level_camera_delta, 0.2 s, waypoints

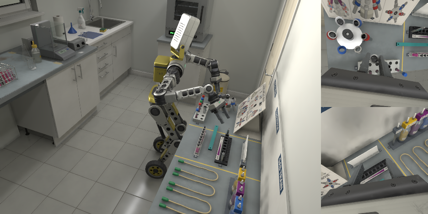R 437 837 1186, 54 71 -46, -65 0 -76, 64. L 503 911 1665, 25 92 -32, -54 -14 -83, 25. Base. Camera 1886, 3 55 84, 100 -6 0

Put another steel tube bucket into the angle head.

R500499500 L532494514501487511492 B500500500
